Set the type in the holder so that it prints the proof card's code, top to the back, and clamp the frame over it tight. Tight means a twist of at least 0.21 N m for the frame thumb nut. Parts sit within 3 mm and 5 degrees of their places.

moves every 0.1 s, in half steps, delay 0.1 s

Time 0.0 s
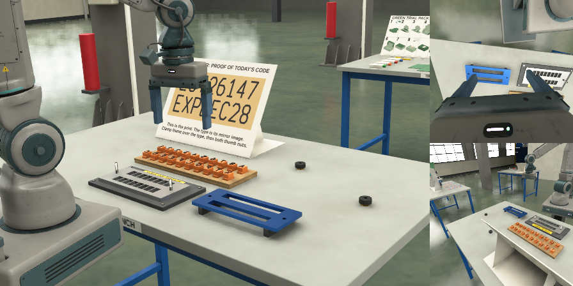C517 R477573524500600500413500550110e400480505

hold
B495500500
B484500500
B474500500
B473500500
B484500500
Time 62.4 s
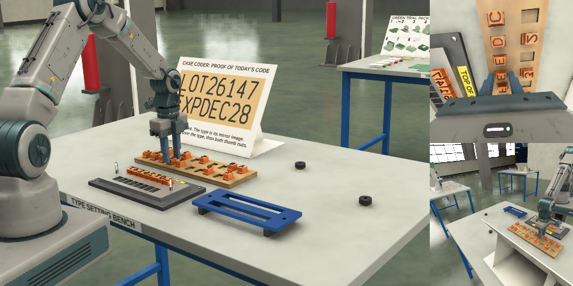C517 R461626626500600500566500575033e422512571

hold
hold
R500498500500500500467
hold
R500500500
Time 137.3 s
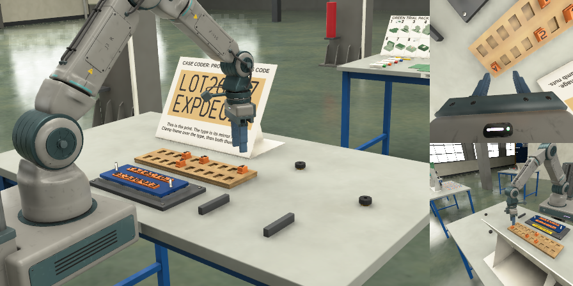C517 R512612606499600499466501594050e456503561

R601502519502440498500
R601502519500440500500
R601504519500438500500
R595516517500438498500
R585530515500440498500
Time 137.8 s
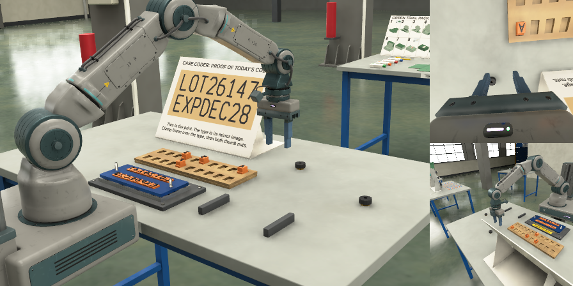C517 R540613611499600500421500561050e474519562

R560544512500440500500
R536550507500440500500
R514538504502448498500
R504524502502460498500
R500512502500478498500
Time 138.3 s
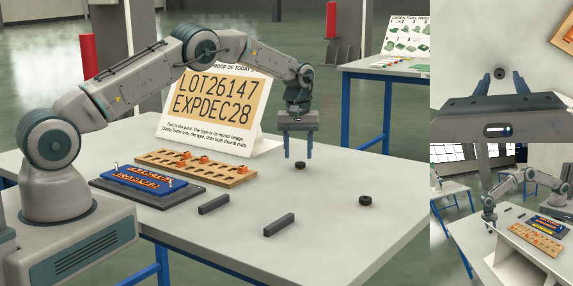C517 R551624613500600500401500511050e486537562

R500504502
hold
hold
hold
R506512506500500502500
R510522512
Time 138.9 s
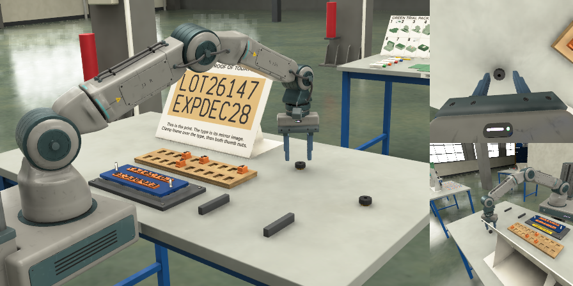C517 R551624613501600500400501508050e486537563

R508528510
R504524504
R500516498
R500510500
R500504500
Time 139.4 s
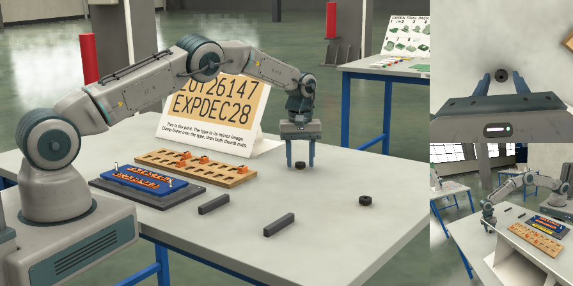C517 R553630615500600500400500508050e487543564

hold
R500500500500500500460
R500500500500500500460
R500500500500500500460
R500500500500500500490
